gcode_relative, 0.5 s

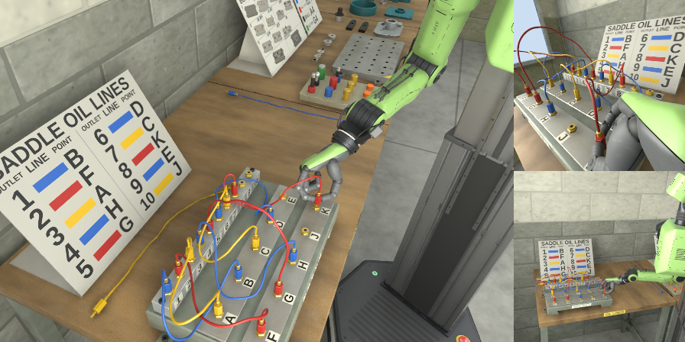R 384 -192 82, 43 45 -78, 76 -65 4, 3, tips 19 34 106, 19 58 108, 7 45 63, -10 44 56. Base. Camera 906 168 706, -52 -55 -65, -75 67 3

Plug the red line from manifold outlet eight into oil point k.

G91 G1 X-2.4 Y-0.7 Z-13.5 A0.0 B0.0 C0.0 S0.0
M100 (thumb) 1.1 9.6 -6.2
M100 (index) 2.4 -8.3 -7.0
